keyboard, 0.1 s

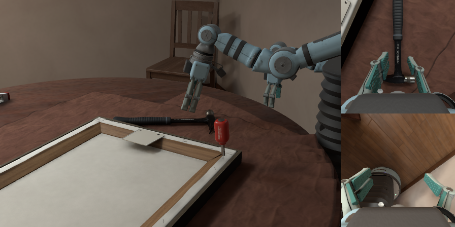R 439 607 1614, 0 100 0, 52 0 86, 120. L 54 456 1215, -27 96 0, -1 0 100, 48. Camera 1283, 0 38 93, 100 1 0

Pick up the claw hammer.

L> a3 f10
